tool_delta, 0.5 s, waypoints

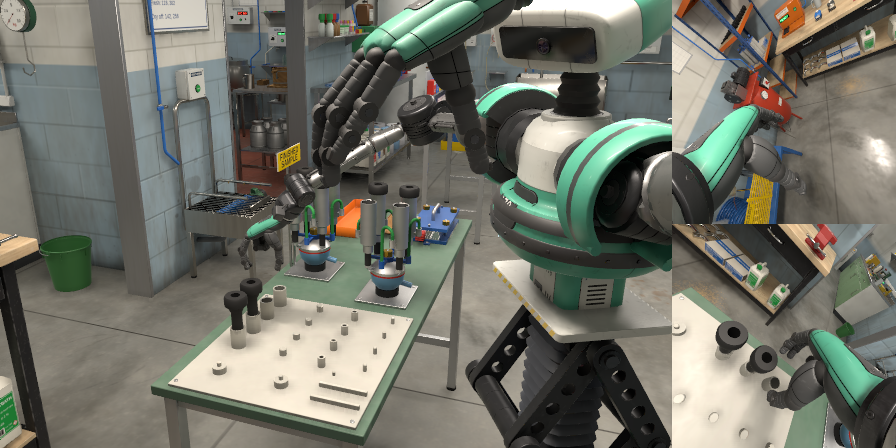R -188 603 1394, 2 100 0, -96 2 27, 63, tips 15 7 124, 24 85 125, 6 85 125, -10 40 66, -21 39 60. L 52 111 453, 0 100 -1, 99 0 11, 96, tips 15 12 123, 21 -106 124, 4 -106 125, -13 -107 122, -28 -104 102. Base. Camera 780, 0 34 94, 100 1 0

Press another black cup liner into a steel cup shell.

R522524516499499510499t500500500i500500500m500500500r500500499l499500500 L500501500 B500500500
